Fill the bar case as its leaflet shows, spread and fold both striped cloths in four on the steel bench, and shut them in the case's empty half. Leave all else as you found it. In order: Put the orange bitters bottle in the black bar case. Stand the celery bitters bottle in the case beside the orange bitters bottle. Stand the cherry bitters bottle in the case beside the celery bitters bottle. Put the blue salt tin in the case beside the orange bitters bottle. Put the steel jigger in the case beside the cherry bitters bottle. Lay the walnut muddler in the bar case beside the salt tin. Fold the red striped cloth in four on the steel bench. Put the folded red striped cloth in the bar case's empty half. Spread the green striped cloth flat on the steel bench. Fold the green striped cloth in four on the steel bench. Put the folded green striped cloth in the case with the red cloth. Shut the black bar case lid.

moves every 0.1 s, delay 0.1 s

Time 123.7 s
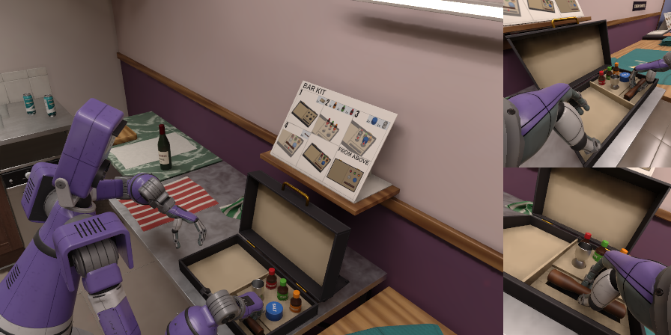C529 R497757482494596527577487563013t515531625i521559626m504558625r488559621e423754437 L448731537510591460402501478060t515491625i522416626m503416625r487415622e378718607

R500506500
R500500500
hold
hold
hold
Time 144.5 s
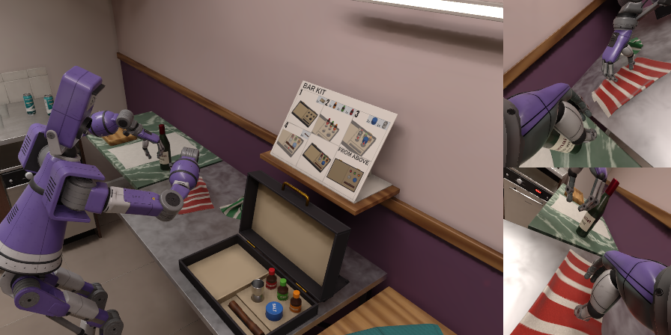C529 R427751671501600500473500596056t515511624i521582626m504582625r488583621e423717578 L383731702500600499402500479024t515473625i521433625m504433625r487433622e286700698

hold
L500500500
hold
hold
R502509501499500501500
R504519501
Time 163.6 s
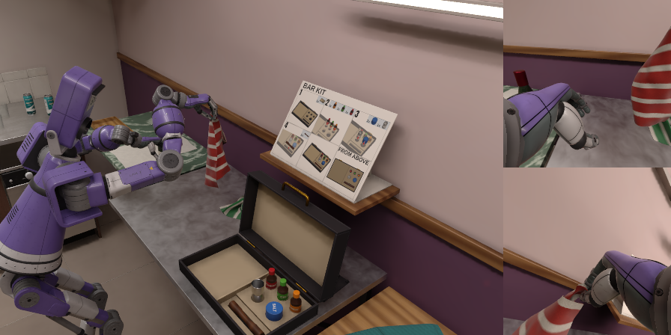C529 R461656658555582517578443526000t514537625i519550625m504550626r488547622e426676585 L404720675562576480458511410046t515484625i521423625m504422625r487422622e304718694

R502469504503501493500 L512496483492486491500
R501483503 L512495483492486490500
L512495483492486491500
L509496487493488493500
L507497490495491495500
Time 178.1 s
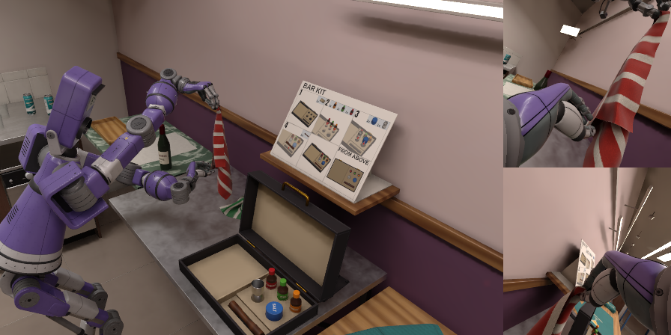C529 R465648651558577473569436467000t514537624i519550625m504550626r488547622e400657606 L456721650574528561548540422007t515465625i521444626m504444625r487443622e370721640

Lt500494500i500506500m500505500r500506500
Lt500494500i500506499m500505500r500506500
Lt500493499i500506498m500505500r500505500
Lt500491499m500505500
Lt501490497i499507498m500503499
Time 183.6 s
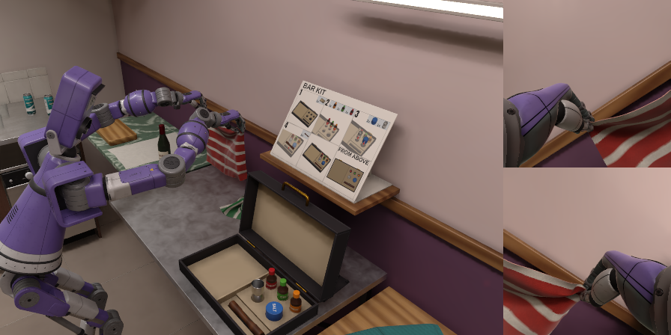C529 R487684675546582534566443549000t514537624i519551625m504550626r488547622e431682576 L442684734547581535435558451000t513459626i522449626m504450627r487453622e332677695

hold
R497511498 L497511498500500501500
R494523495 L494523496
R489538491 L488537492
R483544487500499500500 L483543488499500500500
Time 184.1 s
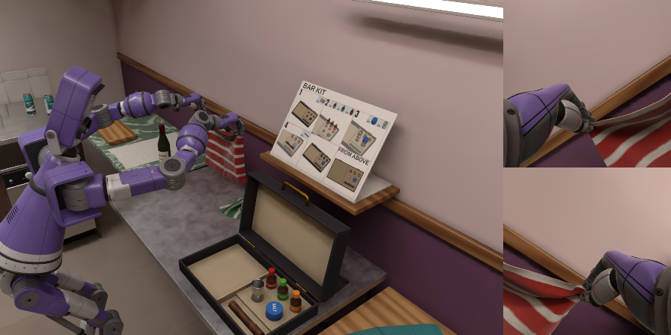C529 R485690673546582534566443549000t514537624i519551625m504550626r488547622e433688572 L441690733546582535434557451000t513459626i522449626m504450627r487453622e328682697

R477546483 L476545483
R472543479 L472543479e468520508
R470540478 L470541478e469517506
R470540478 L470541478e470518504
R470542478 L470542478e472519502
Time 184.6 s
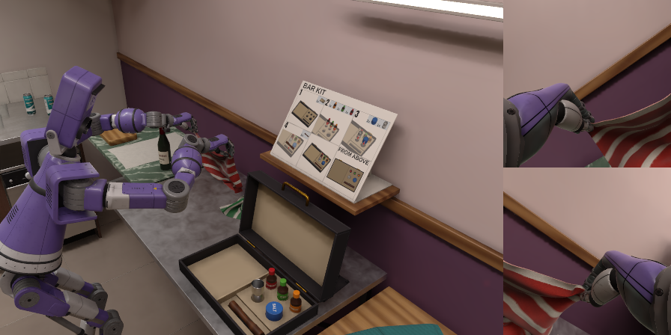C529 R472713663546582535565442549000t514537624i519551625m504550626r488547622e434703558 L427713723546582534435558451000t513459626i522450626m504450627r487453622e312693700

R471541478 L470541478e474519500
R470539478 L470540478e474516499
R469540477 L469541477
R468540477e493521481 L468540477
R468539477e492519481 L468539476
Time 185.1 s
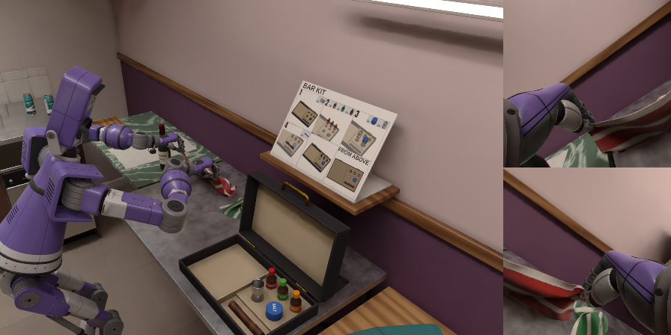C529 R456734652546582535565442549000t514537624i519551625m504550626r488547622e432715547 L412734711546582534434557451000t513459626i522450626m504450627r487453622e298702699

R468538476e491520482 L468538476
R468538476e490521483 L468537476
R467537475e489520484 L466536476
R466533475e488519484 L466533475
R466527475e488517485 L466528475
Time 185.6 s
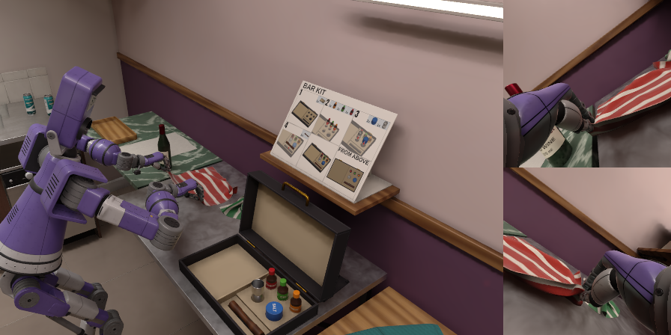C529 R439753639546582535565443549000t514537624i519551625m504550626r488547622e427726538 L394753698546582534434557451000t513459626i522450626m504450627r487453622e287709696

R466523476e488516487 L467524476
R474515482e491511491 L474515481
R483509487e493507493 L482509487
R492504493e497503497 L491504494
R497502498e499501500 L497502498
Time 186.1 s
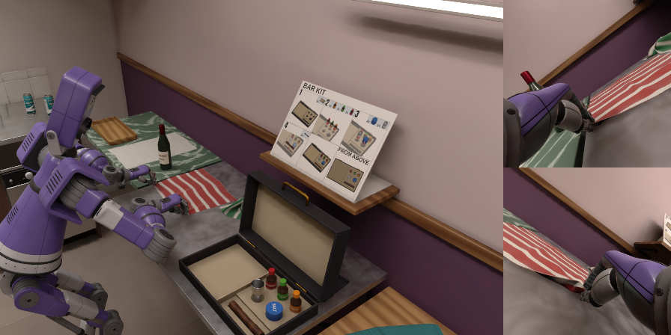C529 R425762629546582535565443549000t514537624i519551625m504550626r488547622e422731532 L381762688546582534434557451000t513459626i522450626m504450627r487453622e280710694

L500501500
hold
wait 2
Rt503519493i501491497m500495497r499503500 Lt504478492i498512495m500506496r500497500
Rt502503498i502506501m499509500r499511501 Lt503497498i500496500m500492499r500489501
Rt501484500i502521501m499521500r499527501 Lt502519499i500478501m500480500r498470502
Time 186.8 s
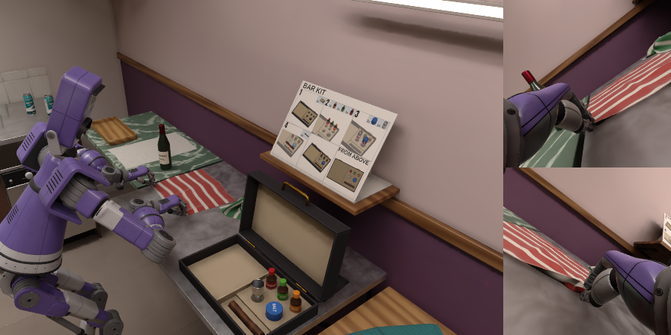C529 R425762629546582535566443549000t514537624i519551625m504551626r487548622e422731533 L381762688546582534434557451000t513459626i521449626m503449627r487451622e280710694

Rt501477500i501524500m500526500r500528500 Lt503527499i500475500m501470501r499472500
Rt500476501i501519499m501518499r501520499 Lt502526500i499479499m500478499r501481499
Rt500478501i500513499m501511499r501510499 Lt501527499i499488498m500489498r502492498
Rt500479501i500506500 Lt500526499i500495499
Rt500478500i500503500 Lt500527500
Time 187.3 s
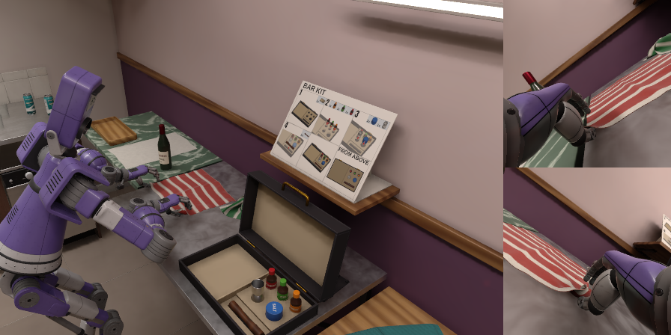C529 R425761629546582535565442549037t515526623i521578625m504578625r487579622e423730533 L381761688546582534435558451037t516474622i521422625m504420625r488421622e280710694

R499505499t500477500 Lt500525500
Rt499476500 Lt500524500
Rt499476501 Lt499524500
Rt499476501 Lt499523501
Rt499476501 Lt499523501
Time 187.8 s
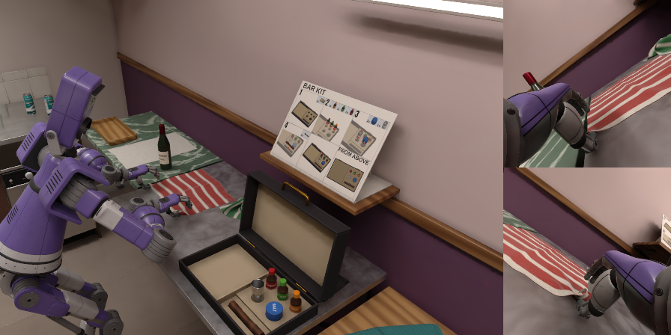C529 R425760629546581535565442549045t516519622i521579625m504580625r487580622e423730533 L381760688547582534435558451046t516482621i521421625m504420625r488420622e280710694

Rt499475501
Rt499475500 Lt499522500
Rt498474499 Lt499520500
Rt498473499 Lt499519500
Lt500517500
Rt499474499 Lt500515500
hold
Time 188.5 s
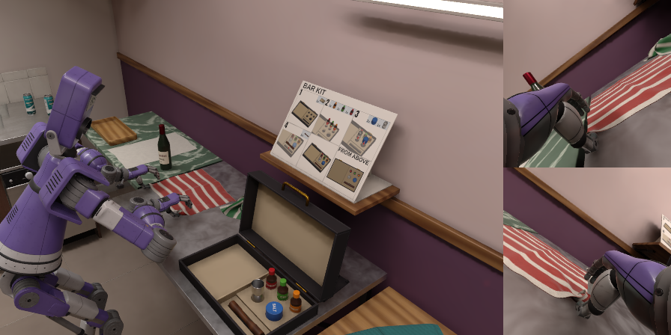C529 R425760629546581536565442549046t516518624i521579625m504580625r487580622e423730533 L381760688546582534435558451045t516481621i521421625m504420625r488420622e280710694

Rt499475498
hold
Rt499477498
Rt499479499 Lt499516501
Rt500482499
Rt500484499
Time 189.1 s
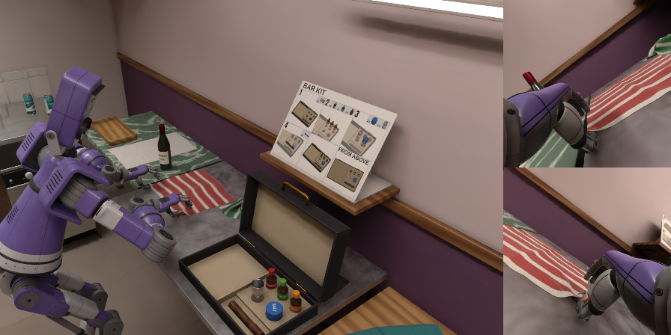C529 R425760629546582535565442549047t516517622i521579625m504580625r487580622e423730533 L381761688546582534435557451045t516481620i521421625m504420625r488420622e280710694

Rt500485499
Rt500485500
hold
hold
hold
hold
Lt499515501
hold
hold
hold
hold
Rt499485501 Lt498515501
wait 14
R500505496 L495505501
R501503490t498485500 L487503503
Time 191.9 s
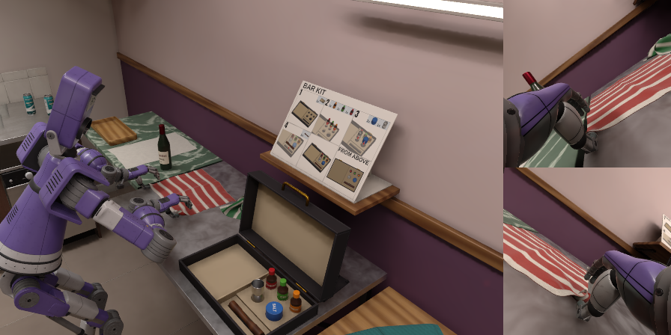C529 R425760629546582535565442549046t516518621i521579625m504580625r487580622e423730532 L381761688546582534435557451045t516481620i521421625m504420625r488420622e280709694

R502501482 L477500506
R504498474 L469496508
R507489474 L475488510500499501500
R511477481t497492500e506478479 L494478512499498503500
R515474494498501502500t499502502e510478493 L519481508497496504500t500495502
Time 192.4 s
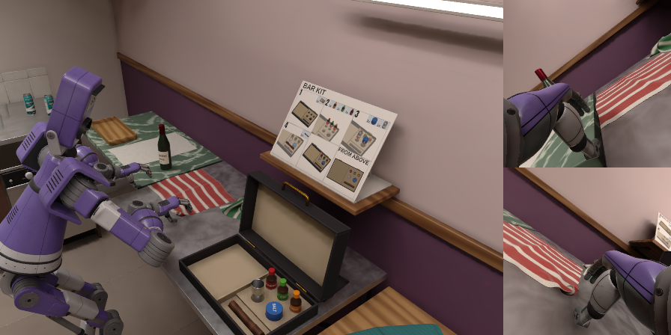C529 R427757619545582535566443549060t515505621i521579625m504580625r487580622e424724521 L370757692545583534434556450059t515494621i521421625m504420625r488420622e269700692

R517481508495502507500t500509503e512483509 L539500498495494507500t500491502
R517492519492502511500t501510503e512489521 L550518490493493509500t501491502
R517497525491501512500e512492528 L554522488493492510500t500495501e573532506
R516499527491501512500e511492531 L551516493492493511500t500498501e567520502
R516500527491502513500 L544507502491497512500e552505500
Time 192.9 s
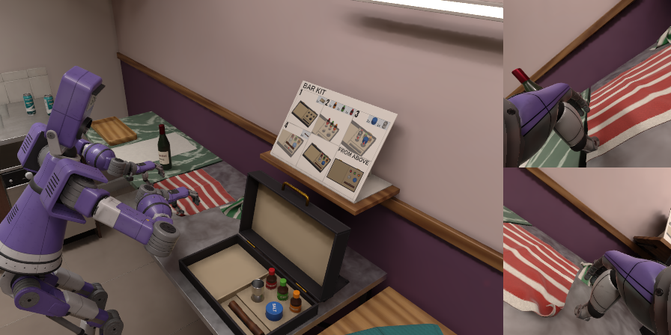C529 R435750625533592524574460553051t515513624i521579625m504580625r487580622e430717532 L392760690529591529434541437049t514484623i521421625m504420625r488420622e299713696

R516499526492502513500 L533500514491502512500e532491502
R517500527492502513500 L525493523490507512500t502503501
R517501527491502513500 L517484529489510512500
R517500527491502513500 L512478533489511512500
R514499524493502511500 L509479531490510510500
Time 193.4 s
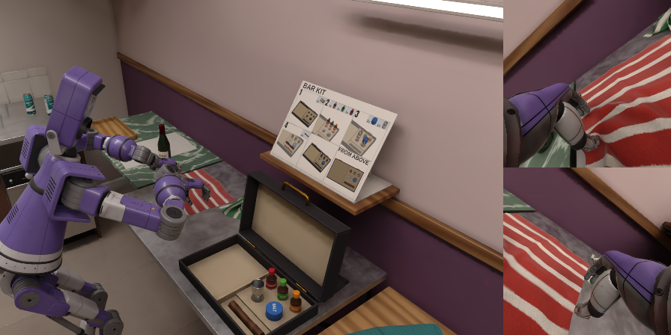C529 R443751639511599507583487555050t515514624i521579625m504580625r487580622e433713549 L405757699508599510422513438051t515486625i521421625m504420625r488420622e309704699

R512500519494501509500 L508483525492508507500
R507500511496501505500 L505489515495505504500
L502495506
hold
R500500500
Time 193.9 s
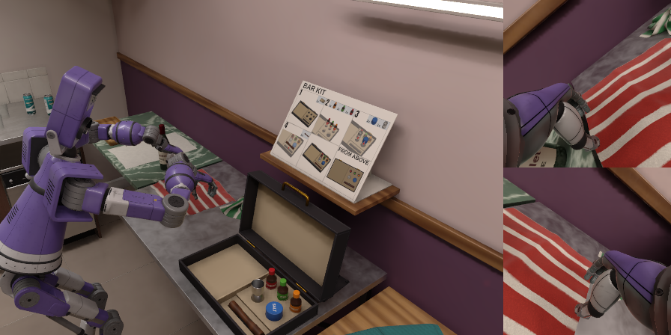C529 R447751645500600499585501553050t515514624i521579625m504580625r487580622e432711557 L408751707499600500416499446051t515486625i521421625m504420625r488420622e312700699

hold
hold
hold
R502510501501499501500 L500510501
R503521501 L501520502
R503529501500499500500e497510497 L501529501
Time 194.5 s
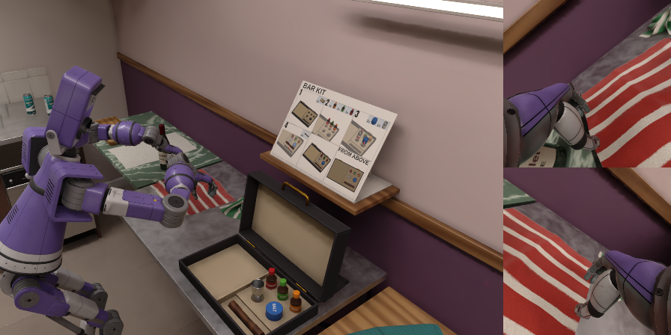C529 R447753646499600500584501554050t515514624i521579625m504580625r487580622e432713557 L408753707499600500416499446051t515486625i521421625m504420625r488420622e312702699

R501530501e497510498 L501530501
R501523500 L500523500
R500512500 L500511500
R500505500 L500505500t500499500
Lm500500501
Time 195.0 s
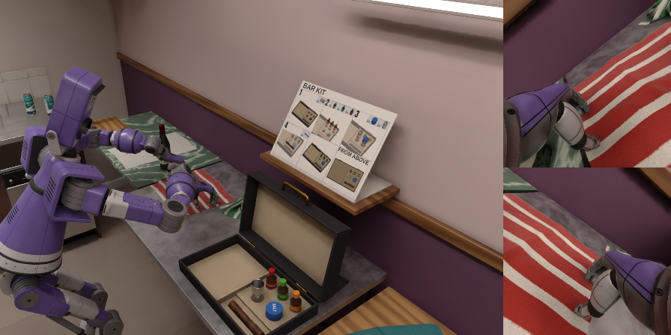C529 R448763646500600500584500555050t515514624i521579625m504579625r487580622e431717556 L408763708500600500416500446050t515486625i521421625m504421625r488420622e313706698

Rm499500501
Li500499501
hold
Rt500505500i500495500m500495500r500495500 Lt500495500i500505501m500504501r500505500
Li500505500m500505500
Ri500495500r500494500 Lt500495500i500506500m500505500r500505500
Rt501504500i500495500m500496500r500494500 Lt500495500i500507500m500505500r500505500
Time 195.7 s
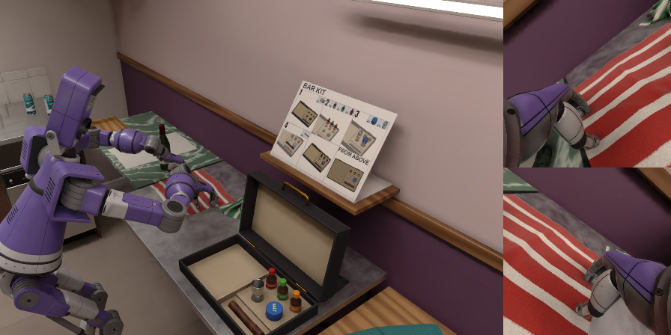C529 R448763646500600500584500555043t514517624i521575625m504575625r487576622e431717556 L408763708500600500416501446043t515483625i521425626m504425625r488424622e313706698

Rt501504500i500495500m500496500r500494500 Li500506500m500505500r500505500
Rt500504500i500495500m500496500r500494500 Lt500495500i500507500m500505500r500505500
Rt500505500i500495500m500496500r500494500 Lt500495500i500507500m500505500r500505500
Ri500495500m500496501r500494500 Lt500495499i500507499m500505500r500505500
Rt500505500i500496500m500496501r500494500 Lt500494499i500507499m500505500r500505500
